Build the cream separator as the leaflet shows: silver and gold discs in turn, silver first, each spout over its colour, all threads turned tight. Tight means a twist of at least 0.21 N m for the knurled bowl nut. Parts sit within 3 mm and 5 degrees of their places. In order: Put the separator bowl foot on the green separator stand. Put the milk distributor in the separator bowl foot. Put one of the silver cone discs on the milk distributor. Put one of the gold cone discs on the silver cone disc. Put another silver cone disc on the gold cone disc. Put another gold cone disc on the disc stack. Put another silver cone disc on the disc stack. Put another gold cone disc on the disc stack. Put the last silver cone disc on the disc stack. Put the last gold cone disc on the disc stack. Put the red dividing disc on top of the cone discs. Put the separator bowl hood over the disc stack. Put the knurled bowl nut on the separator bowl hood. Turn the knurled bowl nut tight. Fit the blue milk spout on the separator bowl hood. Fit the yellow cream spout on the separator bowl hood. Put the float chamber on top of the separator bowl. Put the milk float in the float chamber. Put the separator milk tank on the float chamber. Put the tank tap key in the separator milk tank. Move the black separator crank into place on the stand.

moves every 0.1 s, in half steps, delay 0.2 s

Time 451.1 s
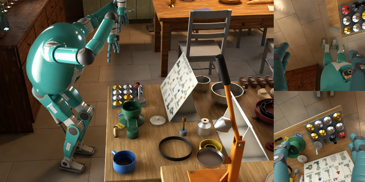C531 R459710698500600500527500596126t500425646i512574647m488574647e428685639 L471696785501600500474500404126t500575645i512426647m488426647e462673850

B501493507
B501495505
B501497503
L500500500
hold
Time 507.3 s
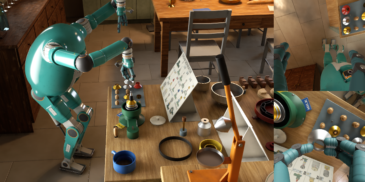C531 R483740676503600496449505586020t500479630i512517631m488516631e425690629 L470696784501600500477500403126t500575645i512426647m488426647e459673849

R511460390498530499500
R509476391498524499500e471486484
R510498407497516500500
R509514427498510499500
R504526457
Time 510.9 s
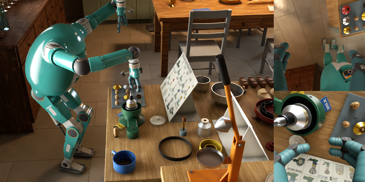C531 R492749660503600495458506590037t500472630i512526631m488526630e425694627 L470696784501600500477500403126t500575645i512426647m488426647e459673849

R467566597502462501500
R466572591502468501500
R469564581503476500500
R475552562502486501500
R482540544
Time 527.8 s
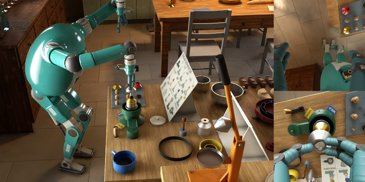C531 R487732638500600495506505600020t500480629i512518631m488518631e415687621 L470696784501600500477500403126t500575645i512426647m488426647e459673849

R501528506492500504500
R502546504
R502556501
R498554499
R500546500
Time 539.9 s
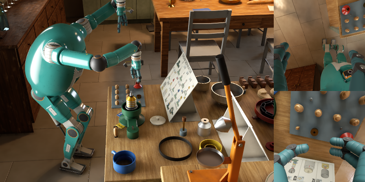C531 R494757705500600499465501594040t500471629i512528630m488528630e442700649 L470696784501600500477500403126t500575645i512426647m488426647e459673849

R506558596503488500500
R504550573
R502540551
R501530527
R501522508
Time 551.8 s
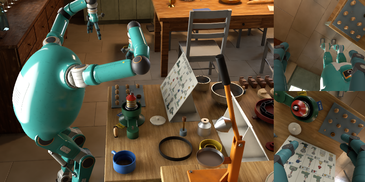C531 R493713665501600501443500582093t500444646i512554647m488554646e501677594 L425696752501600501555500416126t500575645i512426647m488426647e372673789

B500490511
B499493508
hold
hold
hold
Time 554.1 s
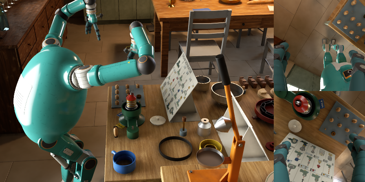C531 R496713665501600500440500580123t500429646i512569647m488569647e507677595 L423696749501600501559500419126t500575645i512426647m488426647e368673783

R560530456498552506500t500507500i500496500m500495500
R567532447496566507500t500506500i500495500m500495500
R567532444498574509500t500496500i500499500m500498500
R565530447498578509500t500500501i500494501m500494501
R560524449500578510500t500501499i500498500m500499500
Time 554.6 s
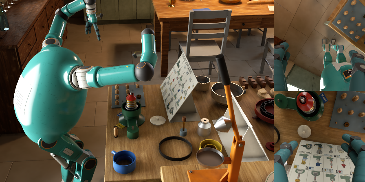C531 R510721654495600499478500598097t500443646i512557647m488556647e505680584 L423696749501600501559500419126t500575645i512426647m488426647e368673783

R556522451501580508500t500502500i500499500m500499500
R554522451504580508500t500506500i500497500m500496500
R551522454505578507500t500501500i500500499m500499500
R550520455505578507500t500505500i500497500m500497500
R551520457505578507500t500500499i500502500m500503500
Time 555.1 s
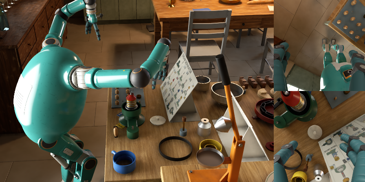C531 R526727641488599507550500587092t500444646i512553647m488553647e499682572 L423696749501600501559500419126t500575645i512426647m488426647e368673783

R550522458508578506500i500502500
R550522461510578503500
R550522461509580502500t500499500
R552522462509580502500
R552524465508578499500
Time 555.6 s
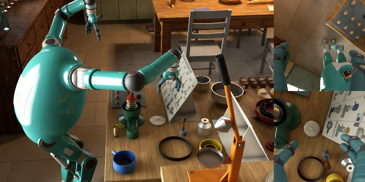C531 R539733631493597522595500532093t500445645i512554647m488555647e493682563 L424696749501600501559500419126t500575645i512426647m488426647e368673783

R554524466510578498500
R554526466509580495500
R555528468509580495500
R558530467508578494500
R562532466508578494500
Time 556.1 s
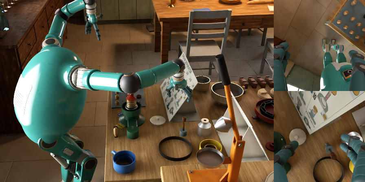C531 R554740621513595528591499459093t500444646i512554647m488555647e488681558 L423696749501600501559500419126t500575645i512426647m488426647e368673783

R566534467506578492500
R573538465505580491500
R576540464505572491500e528516526
R578542466504560493500
R567536472501540493500
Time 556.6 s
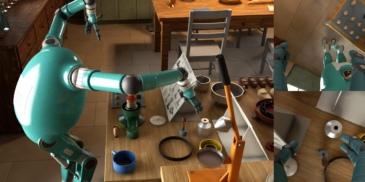C531 R573749612536592516541499409093t500444646i512554647m488555647e490684559 L423696749501600501559500419126t500575645i512426647m488426647e368673783

R553536476
R535528482
R515524491500500500500
R503516500
hold
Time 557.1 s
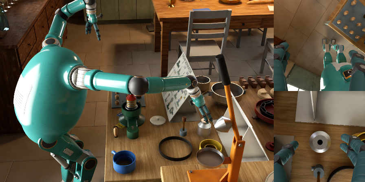C531 R587758605542590507519499402093t500444646i512554647m488555647e498689566 L424696749501600501559500419126t500575645i512426647m488426647e368673783

hold
hold
R500510500t500505500i500496500m500497500
R500524500t500513500i500488500m500489500
R498542499
R498554499i500488500m500489500
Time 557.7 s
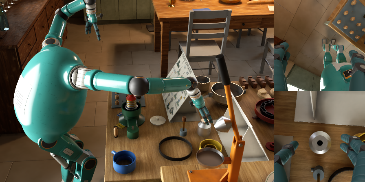C531 R587760606542590507519499402092t500445646i512554647m488554647e498690567 L423696749501600501559500419126t500575645i512426647m488426647e368673783

R498560499t500504500i500488500m500489500
R500556500t500503500i500490500m500489500
R500540500t500504500i500495500m500495500
R497528500t500501500i500496500e505504507
R499516502t500509499i500489499m500492499
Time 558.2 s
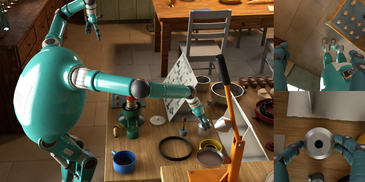C531 R587774605542590507519499402065t500457646i512538647m488540647e500695568 L423696749501600501559500419126t500575645i512426647m488426647e368673783

Rt500518497i500483497m500486497
Rt500521497i500482497m500485497
Rt500522496i500481496m500484497
hold
R500500500
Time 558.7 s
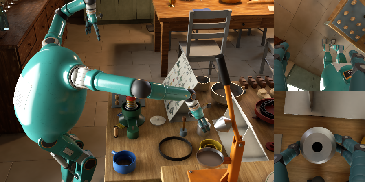C531 R587777605542590508519500402063t500457645i512536647m488537646e501696569 L423696749501600501559500419126t500575645i512426647m488426647e367672783

R500484500t500521497
R500464500
R502436501
R499426502
R496432502
R489446504500494500500
R477446509500480500500
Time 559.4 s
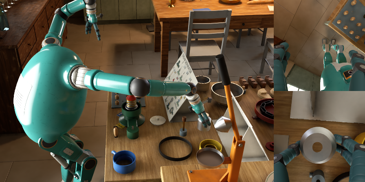C531 R587768606542590507519499402063t500457645i512536647m488537646e499692567 L424696749501600501559500419126t500575645i512426647m488426647e367672783

R464440512500464500500
R451432519500444500500
R441432521500430500500
R435438522499422502500
R435444522499420502500
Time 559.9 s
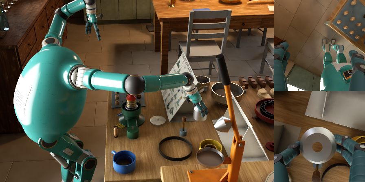C531 R581752608540590515537499407063t500457645i512536647m488537646e492685561 L424696749501600501559500419126t500575645i512426647m488426647e367672783

R437452523502420501500
R438458522502420501500
R441464521500418503500
R441470521499418502500
R440474523500418500500
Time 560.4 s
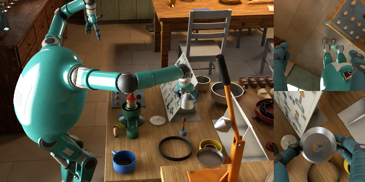C531 R561736615518590539592498462063t500457645i512536647m488537646e486679555 L423696749501600501559500419126t500575645i512426647m488426647e367672783

R438476522500420500500
R437478523500420500500
R438482524499420502500
R438484524499420502500
R436484525502420501500
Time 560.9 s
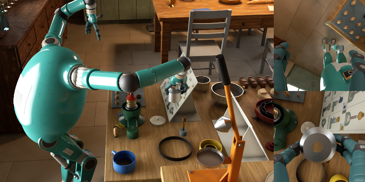C531 R544729620487591540594498535063t500457645i512536647m488537646e488680558 L423696749501600501559500419126t500575645i512426647m488426647e367672783

R431484524502418501500
R429486527500418500500e518502525
R427488528500420500500e517500524
R422486529500420500500e518500525
R413488530499420502500e518498525
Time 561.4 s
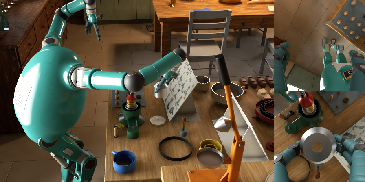C531 R526725626463591520545498589063t500457645i512536647m488537646e493682563 L424696749501600501559500419126t500575645i512426647m488426647e368672783

R409492531499422502500
R405492533502426501500
R404494532502438501500
R413498527499462502500
R431502521499482502500
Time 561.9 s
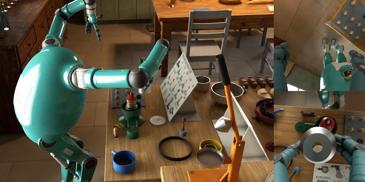C531 R503722634460591491474499597063t500457645i512536647m488537646e498682571 L424696749501600501559500419126t500575645i512426647m488426647e368673783

R457506514
R479508506
R493506502
hold
hold
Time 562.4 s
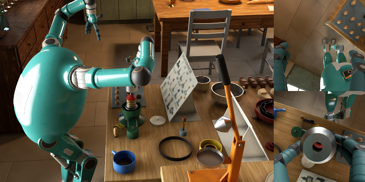C531 R487723638462591483456499590063t500457645i512536647m488537646e501682575 L424696749501600501559500419126t500575645i512426647m488426647e368673783

hold
R499512502
R497526500
R497540500
R499548502
R499556502
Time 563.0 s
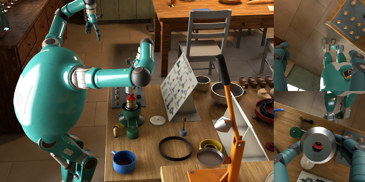C531 R487726638462591483457499590063t500457645i512536647m488537646e501683574 L423696749501600501559500419126t500575645i512426647m488426647e368673783

R500560500e501510498
R500560500e501508498
R500558500
R500550500
R500540500
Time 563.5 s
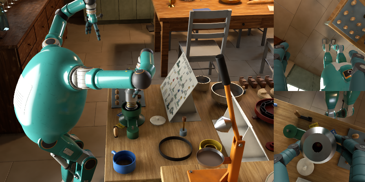C531 R486742638461591483457499590063t500457645i512536647m488537646e501686574 L424696749501600501559500419126t500575645i512426647m488426647e368673783

R500526500
R500516500
hold
hold
hold
